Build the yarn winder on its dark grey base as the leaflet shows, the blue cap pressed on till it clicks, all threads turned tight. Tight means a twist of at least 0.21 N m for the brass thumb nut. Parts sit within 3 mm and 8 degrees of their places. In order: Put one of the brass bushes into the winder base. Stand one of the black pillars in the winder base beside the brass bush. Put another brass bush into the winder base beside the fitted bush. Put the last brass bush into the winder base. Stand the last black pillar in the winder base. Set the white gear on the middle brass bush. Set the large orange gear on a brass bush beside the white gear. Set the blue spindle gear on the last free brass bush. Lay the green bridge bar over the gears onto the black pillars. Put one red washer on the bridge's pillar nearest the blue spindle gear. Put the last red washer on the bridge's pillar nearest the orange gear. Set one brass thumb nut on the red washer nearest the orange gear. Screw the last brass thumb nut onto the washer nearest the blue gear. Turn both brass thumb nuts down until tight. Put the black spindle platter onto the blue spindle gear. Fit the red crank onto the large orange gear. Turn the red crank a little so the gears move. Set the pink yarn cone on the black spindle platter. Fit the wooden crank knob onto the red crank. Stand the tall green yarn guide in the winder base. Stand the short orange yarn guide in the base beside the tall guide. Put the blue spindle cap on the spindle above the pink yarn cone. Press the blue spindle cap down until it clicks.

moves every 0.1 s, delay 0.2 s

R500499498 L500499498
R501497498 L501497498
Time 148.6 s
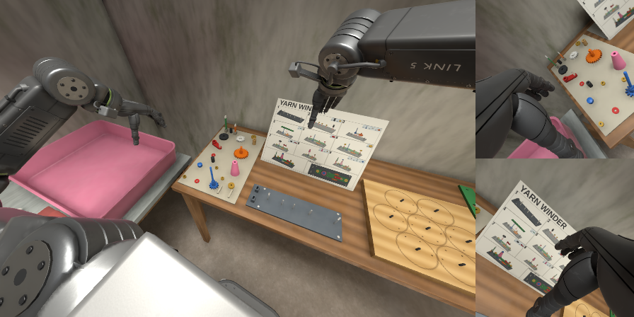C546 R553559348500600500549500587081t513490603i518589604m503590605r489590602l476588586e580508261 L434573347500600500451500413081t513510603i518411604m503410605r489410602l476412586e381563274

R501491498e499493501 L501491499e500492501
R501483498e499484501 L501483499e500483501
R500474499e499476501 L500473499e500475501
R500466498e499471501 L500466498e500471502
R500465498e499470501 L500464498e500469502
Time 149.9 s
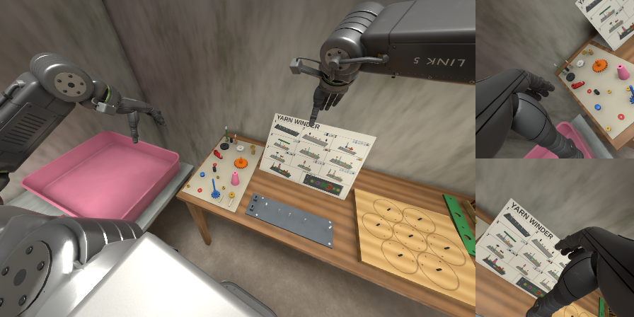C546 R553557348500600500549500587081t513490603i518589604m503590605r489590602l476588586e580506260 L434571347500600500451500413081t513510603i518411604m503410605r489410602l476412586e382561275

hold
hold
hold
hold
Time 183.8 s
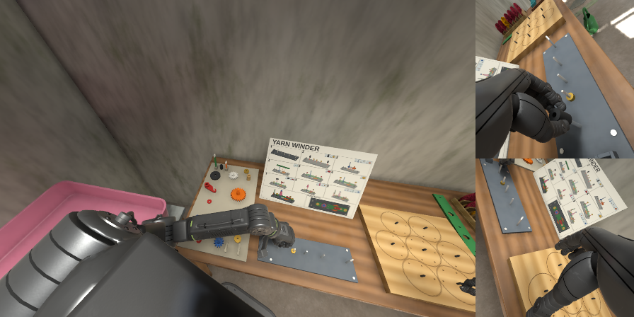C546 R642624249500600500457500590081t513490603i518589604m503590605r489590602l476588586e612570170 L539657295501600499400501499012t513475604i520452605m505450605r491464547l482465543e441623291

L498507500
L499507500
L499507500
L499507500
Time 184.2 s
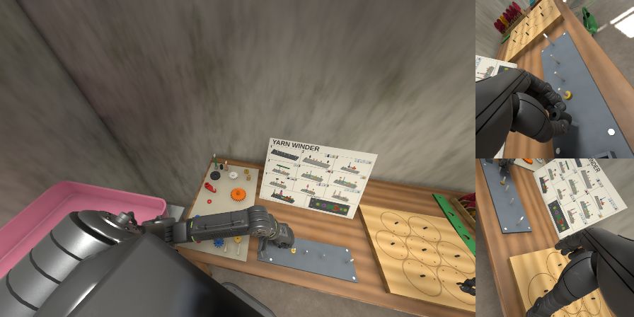C546 R642624249500600500457500590081t513490603i518589604m503590605r489590602l476588586e612570170 L539659295501600499400501499012t513475604i520452605m505450605r491464547l482465543e441623291

L499507500
L499507500
L499507499
L499507499
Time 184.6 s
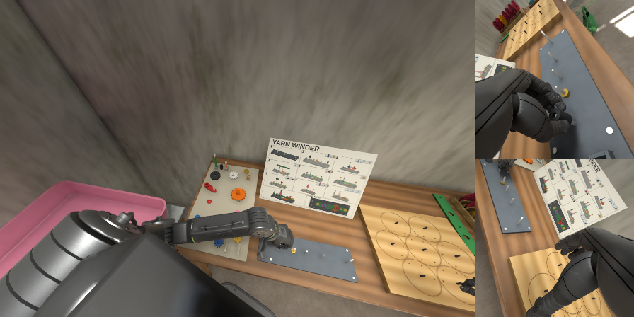C546 R642624249500600500457500590081t513490603i518589604m503590605r489590602l476588586e612570170 L539662295501600499400501499012t513475604i520452605m505450605r491464547l482465543e441623290

L498507499
L498507500
L498507500
L499507500
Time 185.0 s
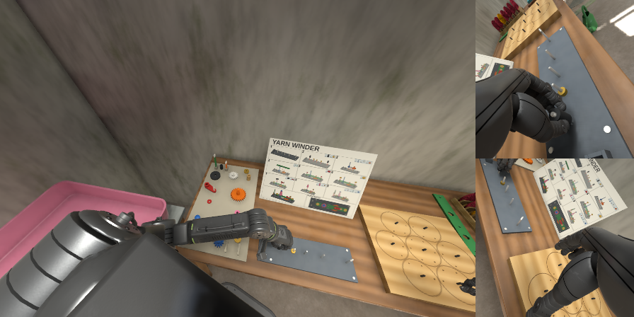C546 R642624249500600500457500590081t513490603i518589604m503590605r489590602l476588586e612570170 L539664295501600499400501499012t513475604i520452605m505450605r491464547l482465543e441623289

L499507500
L499507500
L499507500
hold
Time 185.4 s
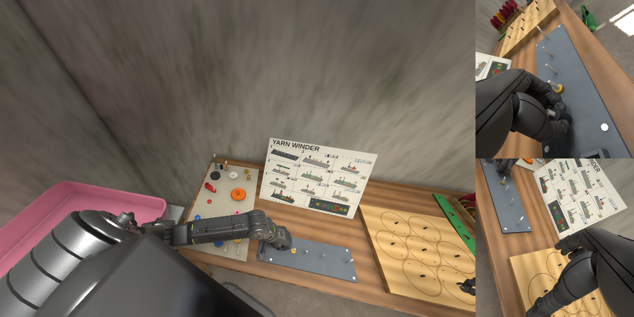C546 R642624249500600500457500590081t513490603i518589604m503590605r489590602l476588586e612570170 L539667295501600499400501499012t513475604i520452605m505450605r491464547l482465543e441623289

hold
hold
Lm500504499
Lt500498500i500501500m500501500
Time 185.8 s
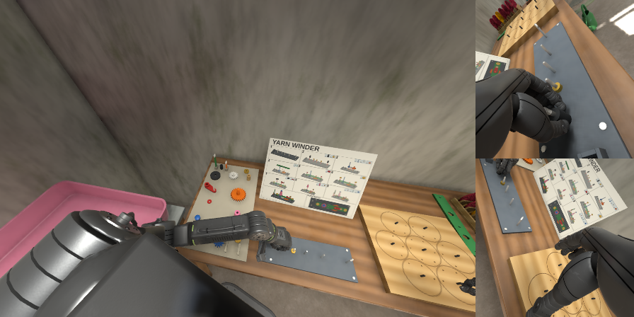C546 R642624249500600500457500590081t513490603i518589604m503590605r489590602l476588586e612570170 L539668295501600499400501499012t513476604i520452605m505450605r491464547l482465543e441623289

Lt500501500i500499500m500499500
Lt500501500i500498500m500499500
Lt500502500i500498500m500498500
Lt500502500i500497500m500497500
Lt500505500i500493500m500493500r500501501l500501501
Lt500504500i500492500r500501504
Lt500501500r500501503l501502504
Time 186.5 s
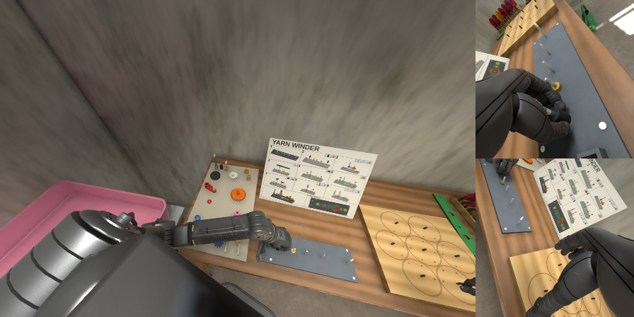C546 R642624249500600500457500590081t513490603i518589604m503590605r489590602l476588586e612570170 L539668295501600499400501499018t512478604i520449605m505447605r491464547l482465543e441623289

Lm500498500r501502503
L499498499r500501504
L499487499l500499503
L497474500r500499503l500500503
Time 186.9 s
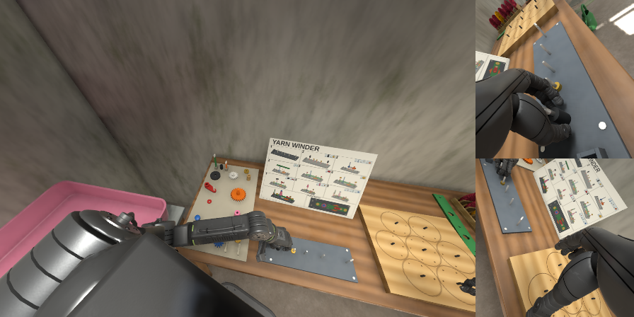C546 R642624249500600500457500590081t513490603i518589604m503590605r489590602l476588586e612570170 L539668295501600499400501499026t512480604i520442605m505442605r492466551l482467546e441623289

L490462503500503500500m500501500r500500502l500500503
L480459506500507500500l500500501
L466466510500514500500l500500501
L453478514501519500500
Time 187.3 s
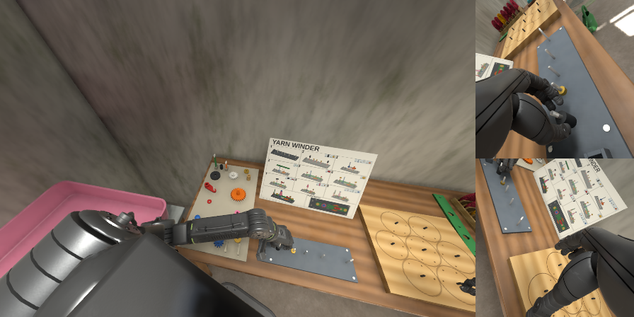C546 R642624249500600500457500590081t513490603i518589604m503590605r489590602l476588586e612570170 L538661295501600499400501500026t512480604i520442605m505442605r492466555l482467550e439622292

L444488517500523500500
L440496518500525501500
L439502518500526501500
L441508518500526501500
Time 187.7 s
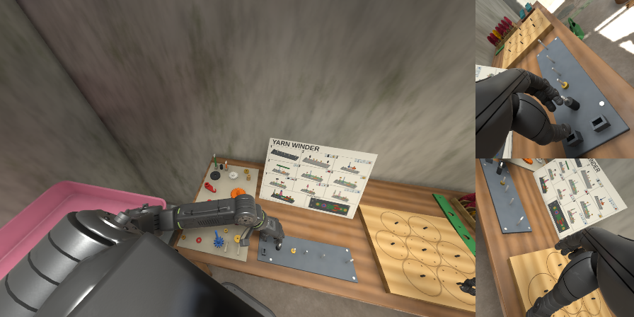C546 R642623249500600500457500590081t513490603i518589604m503590605r489590602l476588586e612570170 L524653299501600500402501519026t512480604i520442605m505442605r491466555l482467550e426612300

L442514518500525500500
L444520518500525500500
L444525517500525500500
L447527516500524500500
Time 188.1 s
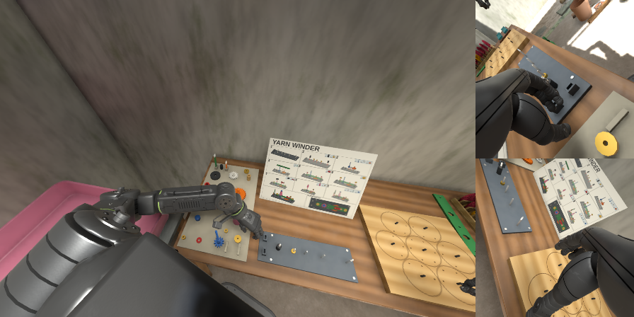C546 R643624249500600500457500590081t513490603i518589604m503590605r489590602l476588586e612570170 L506656305500600500411500545026t512480604i520442605m505442605r491466555l482467550e414600304

L456526514500520500500
L467523510501515500500
L480515506
hold
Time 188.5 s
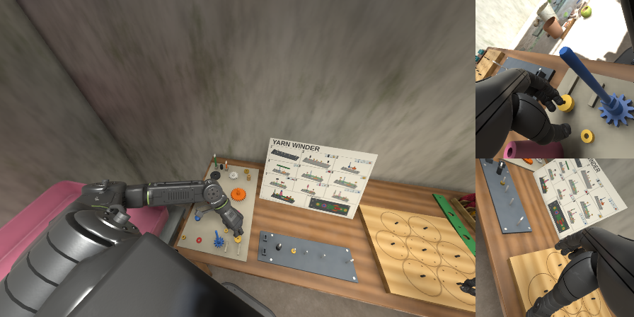C546 R643623249500600500457500590081t513490603i518589604m503590605r489590602l476588586e613570170 L491664310500600500425500566026t512480604i520442605m505442605r491466555l482467550e409596304

hold
L498501500
hold
hold
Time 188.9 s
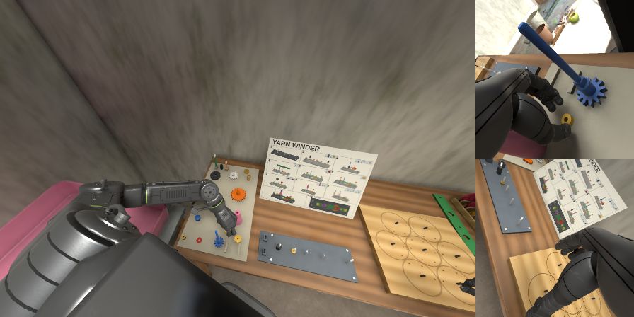C546 R643623249500600500457500590081t513490603i518589604m503590605r489590602l476588586e612570170 L487667311500600500428500570026t512480604i520442605m505442605r491466555l482467550e409596304

hold
L499502500
L499504500499500500500
L499506500
L500507500
L500507500
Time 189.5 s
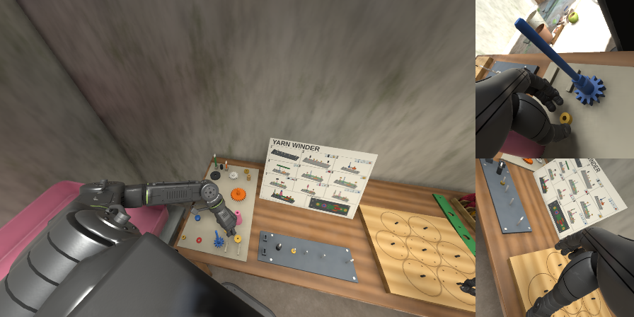C546 R643623249500600500457500590081t513490603i518589604m503590605r489590602l476588586e612570170 L487668311500600500428500570026t512480604i520442605m505442605r491466555l482467550e409596304

L500507500
L499507499
L499506499
L499500500
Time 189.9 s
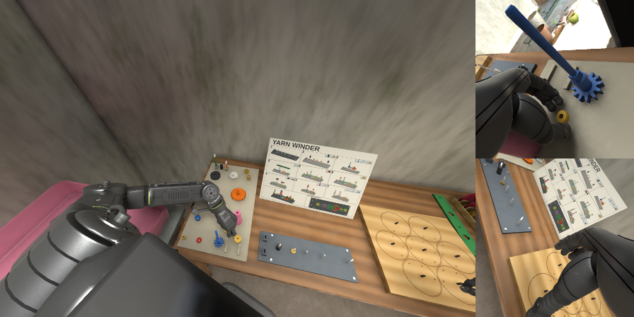C546 R643623249500600500457500590081t513490603i518589604m503590605r489590602l476588586e612570170 L488670311500600499428500570026t512480604i520442605m505442605r491466555l482467550e410598304

hold
Li499500500m500499500
hold
L499500499
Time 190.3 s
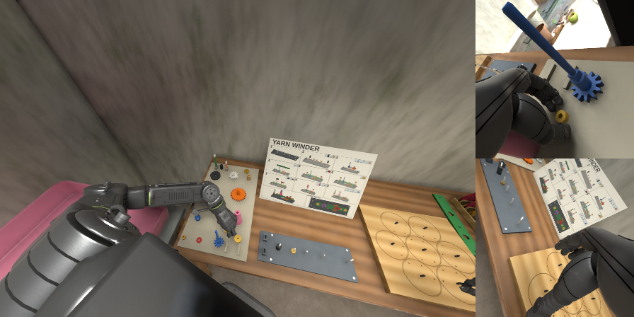C546 R643624249500600500457500590081t513490603i518589604m503590605r489590602l476588586e612570170 L488671311500600500428500570025t513480604i520442605m505442605r491466555l482467550e410598304

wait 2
Lt500496500i500504500m500505500
hold
Lt500495500i500504500m500505500
L499500499t500496500i500504500m500505500
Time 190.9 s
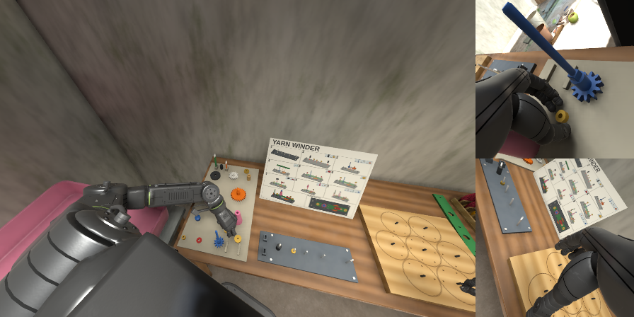C546 R643623249500600500457500590081t513490603i518589604m503590605r489590602l476588586e612570170 L488670311500600500428500570021t512478604i520445605m505445605r491466555l482467550e410598304

Lt500496500i500504500m500505500
Lt500495500i500504500m500505500
Lt500495500i500504500m500505500
Lt500496500i500504500m500503500
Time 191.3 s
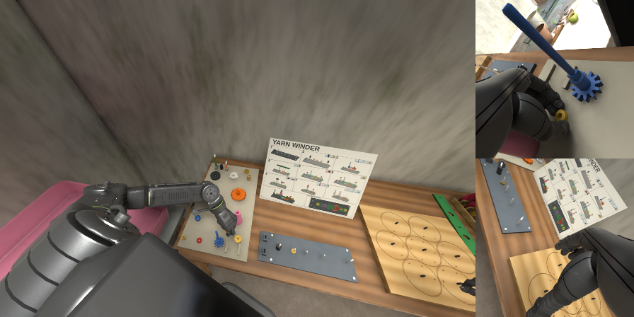C546 R643623249500600500457500590081t513490603i518589604m503590605r489590602l476588586e612570170 L488670311500600500428500570013t512475605i520449605m505450605r491466555l482467550e410598304

Lt500499500i500505500m500500499
Lt501493498i500501499m500503498
Lt501488496i499503498m500505497r500499498l501500498
Lt502483494i499505497m500507497r500500497
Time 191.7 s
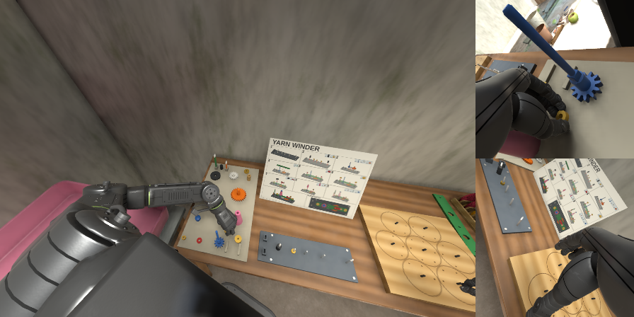C546 R643624249500600500457500590081t513490603i518589604m503590605r489590602l476588586e612570170 L488670311500600500428500570011t512475605i520451606m505452605r491466555l482467550e410598304

Lt502485495
Li499507498m499507497r500500498l500500498
Lt501487496r500500498
Lr500500498l500500498
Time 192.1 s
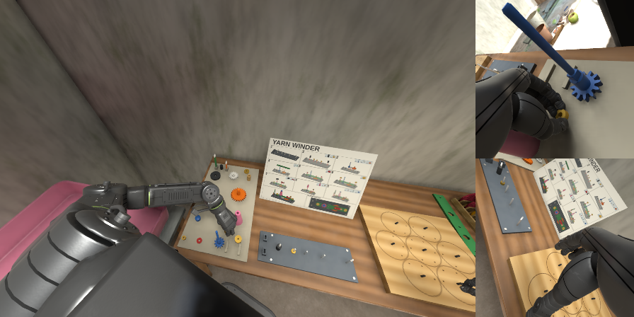C546 R643623249500600500457500590081t513490603i518589604m503590605r489590602l476588586e612570170 L488670311500600500428500570009t513472604i520450605m506452605r492466553l482467548e410598304

hold
Lr500500498l501499498
hold
L499492500
L500480500r500499498l500500498
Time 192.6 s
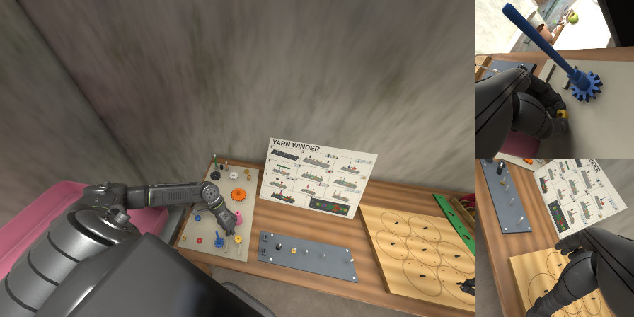C546 R643623249500600500457500590081t513490603i518589604m503590605r489590602l476588586e612570170 L488670311500600500428500570008t513472604i520451605m505452605r492466550l483466545e410598304

L511470497
L528466492
L546468487
L558473484
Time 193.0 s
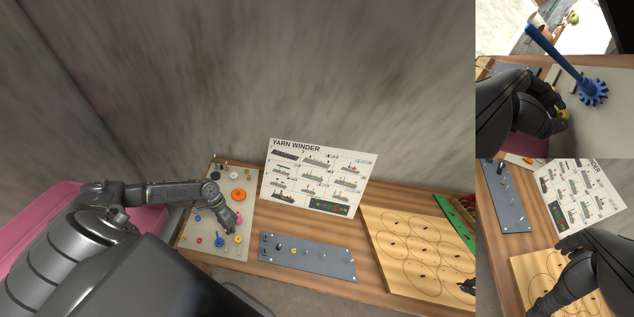C546 R643623249500600500457500590081t513490603i518589604m503590605r489590602l476588586e613570170 L490663311500600500428500570008t513472604i520451605m505453605r492466548l482466543e410596305

L564477482i498508497m500506498r500499499l500499500
L566480481
L566483481
L567486480e561517513
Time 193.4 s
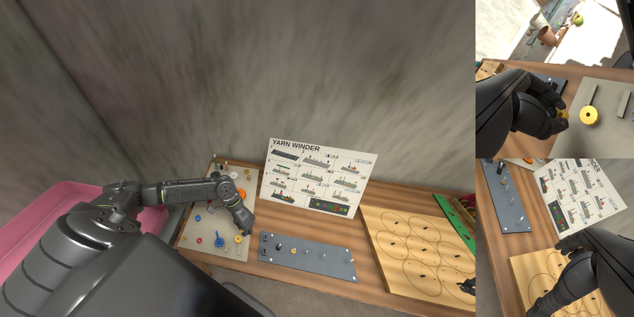C546 R643623249500600500457500590081t513490603i518589604m503590605r489590602l476588586e612570170 L509656305500600499428500570008t513472604i520451605m505453605r492465547l482465543e423603309

L567490481e564511514
L568493481
L568498481
L568503480
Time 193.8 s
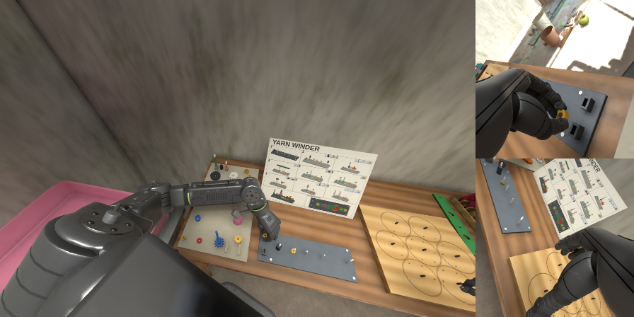C546 R642623249500600500457500590081t513490603i518589604m503590605r489590602l476588586e612570170 L530652300499600499428500570008t513472604i520451605m505453605r492465547l482465543e442608312

L567507480
L566510480
L557515483
L543520488
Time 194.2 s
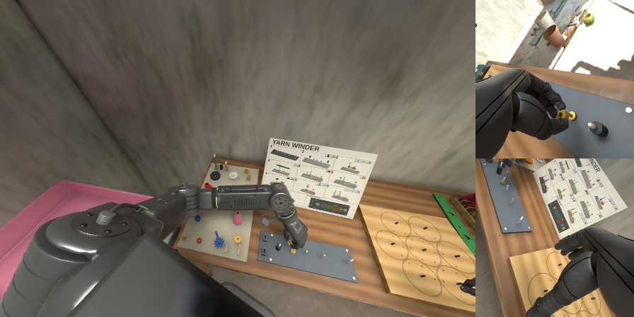C546 R642624249500600500457500590081t513490603i518589604m503590605r489590602l476588586e612570170 L551654294499600499428500570008t513472604i520451605m505453605r492465547l482465543e463611311

L525520492
L511514496
hold
hold
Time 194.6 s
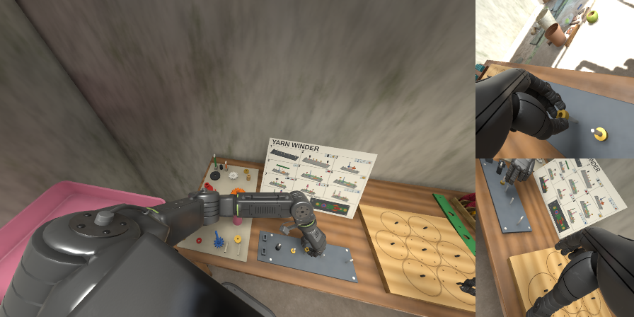C546 R642624249500600500457500590081t513490603i518589604m503590605r489590602l476588586e612570170 L562660291499600499428500570008t513472604i520451605m505453605r492465547l482465543e474612307

hold
hold
hold
L499502500
L500504500
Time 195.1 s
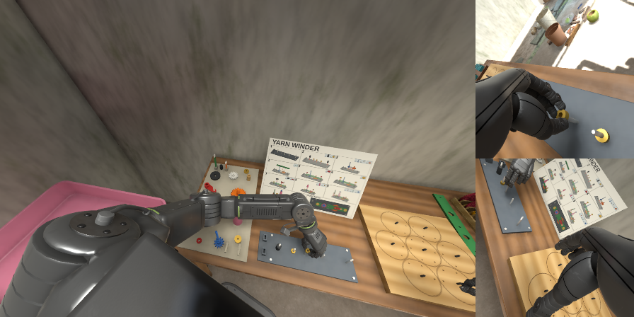C546 R642624249500600500457500590081t513490603i518589604m503590605r489590602l476588586e612570170 L563660291500600500428500570008t513472604i520451605m505453605r492465547l482465543e474612306

L500505500
L499506500
L499506499
L499507499
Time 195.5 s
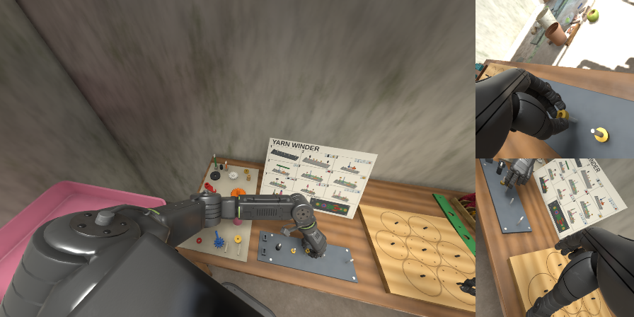C546 R642624249500600500457500590081t513490603i518589604m503590605r489590602l476588586e612570170 L563662291500600500428500570008t513472604i520451605m505453605r492465547l482465543e475612306

L499507499
L499507500
L499506500
L499506500
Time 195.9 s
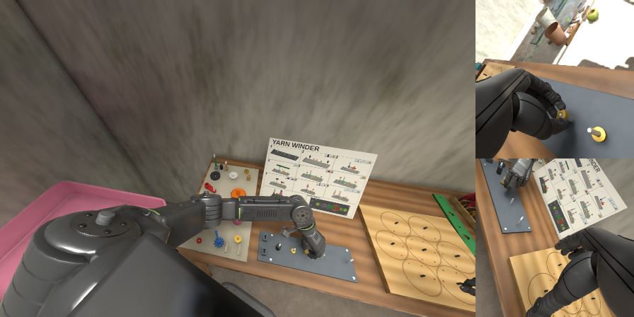C546 R642624249500600500457500590081t513490603i518589604m503590605r489590602l476588586e612570170 L563664291500600500428500570008t513472604i520451605m505453605r492465547l482465543e475613305

L499506500
L499507500
L499507500
L499507500
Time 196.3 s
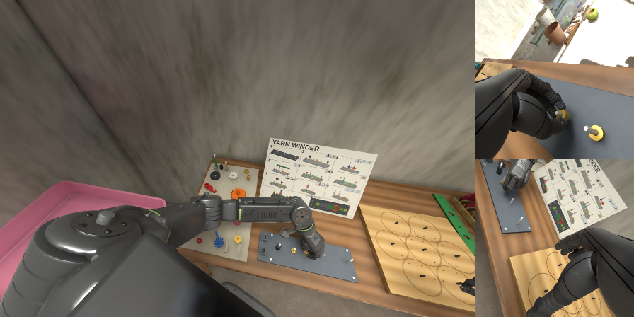C546 R642623249500600500457500590081t513490603i518589604m503590605r489590602l476588586e612570170 L563666291500600500428500570008t513472604i520451605m505453605r492465547l482465543e475613304

L499506500
L499506500
L499506500
L499506500
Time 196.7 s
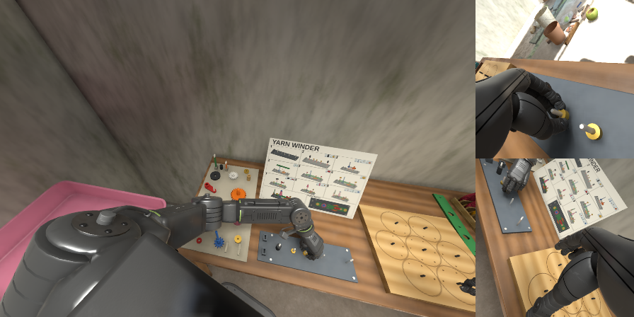C546 R642624249500600500457500590081t513490603i518589604m503590605r489590602l476588586e612570170 L563669291500600500428500570008t513472604i520451605m505453605r492465547l482465543e475614304

L499505500
hold
hold
L499499500
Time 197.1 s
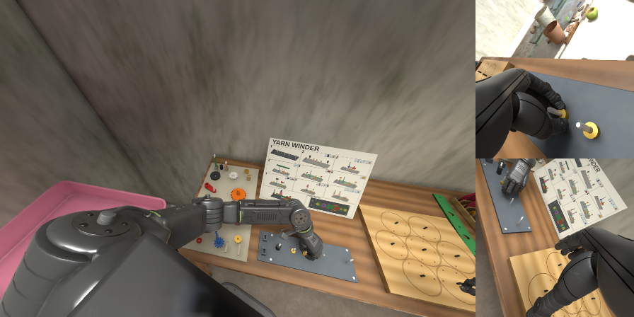C546 R642623249500600500457500590081t513490603i518589604m503590605r489590602l476588586e612570170 L563670291500600500428500570008t513472604i520451605m505453605r492465547l482465543e476614303

hold
hold
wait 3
Lt500491498i499506498m500503499r500499500
Lt500498500i500501500m500501500r500499500
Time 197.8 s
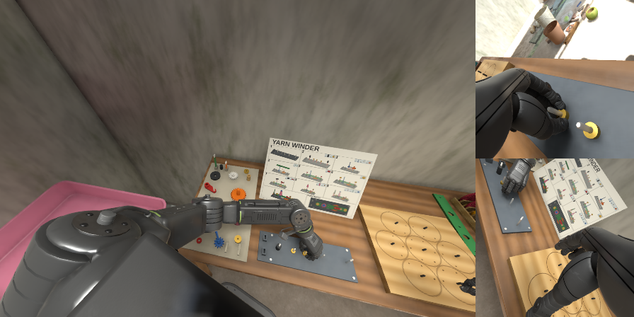C546 R642623249500600500457500590081t513490603i518589604m503590605r489590602l476588586e612570170 L563670291500600500428500570008t513472604i520451605m505453605r492465547l482465543e476614303

Lt500501500i500499500m500499500r500501500
Lt500501500i500498500m500499500r500501500
Lt500502500i500498500m500498500
Lt500502500i500498500m500497500
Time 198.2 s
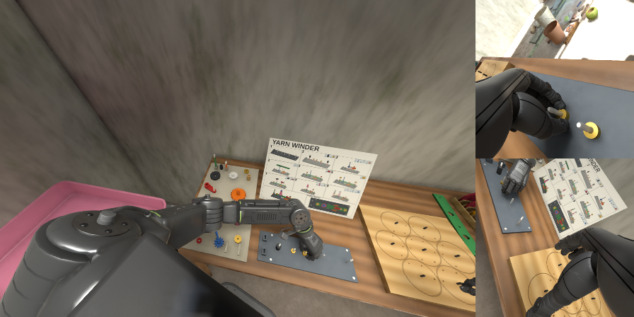C546 R642624249500600500457500590081t513490603i518589604m503590605r489590602l476588586e612570170 L563670291500600500428500570012t513474605i520449606m505452606r492465547l482465543e476614303

L498500499t500505500i500495500m500492500r500500502l500500501
Lt500506500l500501503
Lt500505499r500501505l500501502
Lt500504499r500501503l500501504
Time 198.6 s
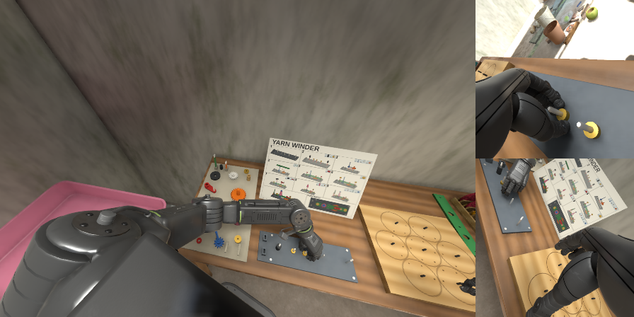C546 R642624249500600500457500590081t513490603i518589604m503590605r489590602l476588586e612570170 L563670291500600500428500570021t513478605i520445606m505445606r492465549l482466544e475614303

L499496500t500502500i499500500m500499500
L499484500t500498500r500500502l500501503
L497469501l501501502
L489455506t500497500l500500501
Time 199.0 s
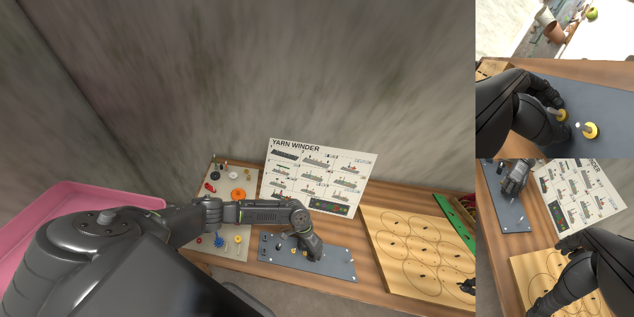C546 R642624249500600500457500590081t513490603i518589604m503590605r489590602l476588586e612570170 L563669291500600500428500570025t513481604i520444606m505443606r492466552l482467548e475614303

L478450514500502500500t500500501i500498500m500499500r500500502l500500501
L465457522500508500500t500501500l500500501e473479532
L454469529500514501500e467470539
L445480534500518501500e463465540
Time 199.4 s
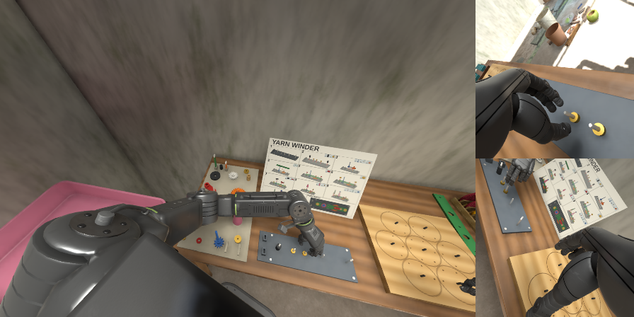C546 R642624249500600500457500590081t513490603i518589604m503590605r489590602l476588586e612570170 L558655294500600500430500571025t513479605i520442606m505443606r492466555l482467550e469610310

L440487538500518501500e459463537
L437490539499518500500e457462532
L436492538499517500500e457463526
L434494536499517500500e457463521
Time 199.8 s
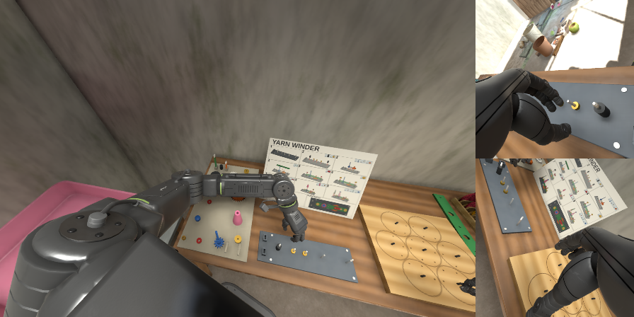C546 R642623249500600500457500590081t513490603i518589604m503590605r489590602l476588586e612570170 L541650305500600501444499583025t513480604i520442606m505442606r492466555l482467550e457600321

L432495532499517501500e458463517
L430497528500518501500e459461514
L428499523500518501500e459463510
L426501517500519501500e459465505
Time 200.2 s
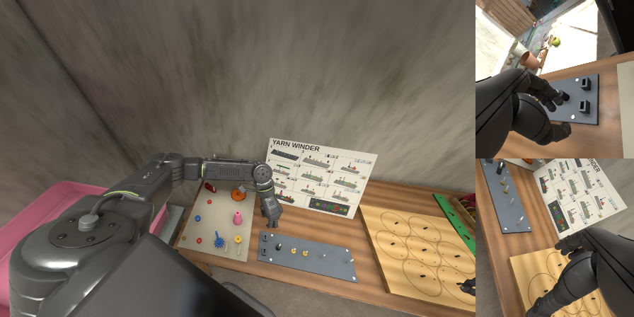C546 R642624249500600500457500590081t513490603i518589604m503590605r489590602l476588586e612570170 L521648315500600500460500592025t513480604i520442606m505442606r492466555l482467550e443588327

L425503511499519500500e459467501
L425505504499519500500e459472496
L425508497499518500500e459479491
L426510490499518501500
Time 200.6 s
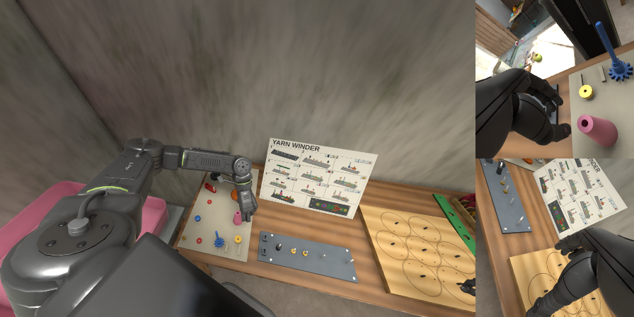C546 R642624249500600500457500590081t513490603i518589604m503590605r489590602l476588586e612570170 L499649320500600501479499598025t513480604i520442606m505442606r492466555l482467550e430578328

L427512485500518501500
L428513480500517501500
L429514477500517501500
L429514475499517500500
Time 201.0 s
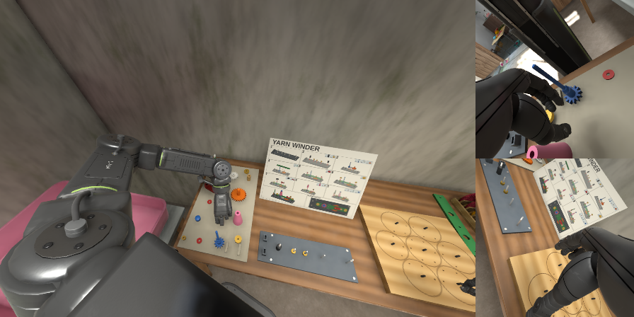C546 R642623249500600500457500590081t513490603i518589604m503590605r489590602l476588586e612570170 L477652316500600501498499600025t513480604i520442606m505442606r492466555l482467550e417573323

L431515475499517500500
L436518477500517500500
L444523479500515501500
L458528484
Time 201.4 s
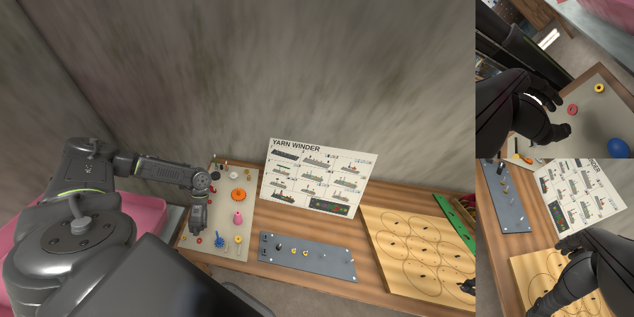C546 R643623249500600500457500590081t513490603i518589604m503590605r489590602l476588586e613570170 L456657309501600500516500599025t513480604i520442606m505442606r492466555l482467550e405570315

L472530489500506501500
L484522494
L492512497500501500500
L497504499
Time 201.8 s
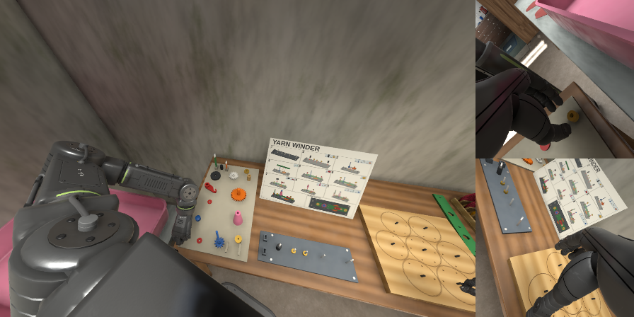C546 R643623249500600500457500590081t513490603i518589604m503590605r489590602l476588586e613570170 L445666305500600500525500597025t513480604i520442606m505442606r492466555l482467550e403571313

hold
hold
hold
L500500499500499500500
L500501499500496500500
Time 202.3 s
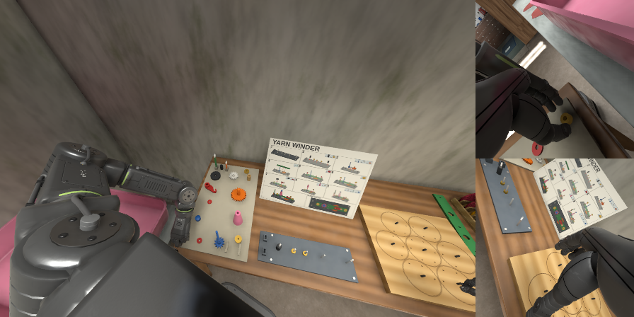C546 R643623249500600500457500590081t513490603i518589604m503590605r489590602l476588586e613570170 L444667305500600500525500597025t513480604i520442606m505442606r492466555l482467550e403572313

L500503499500493500500
L500504499500492500500
L500505499
L500505499500496500500
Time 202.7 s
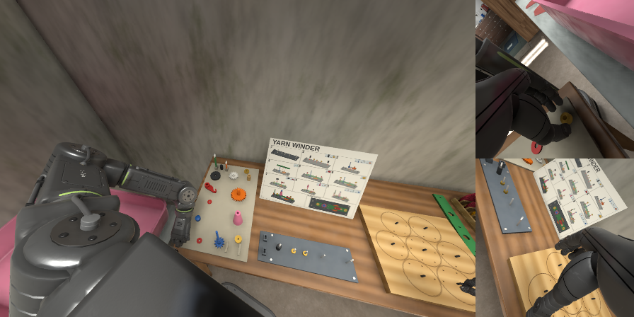C546 R643623249500600500457500590081t513490603i518589604m503590605r489590602l476588586e613570170 L445668305500600500520500598025t513480604i520442606m505442606r492466555l482467550e403572312

L500506499
L500507499
L500507499
L499507499
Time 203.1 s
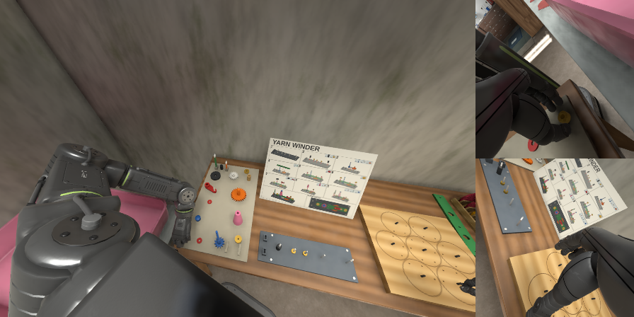C546 R643623249500600500457500590081t513490603i518589604m503590605r489590602l476588586e613570170 L445669304500600500516500599025t513480604i520442606m505442606r492466555l482467550e403573313

L499506499
L499500500m500499500
hold
Lt500499500
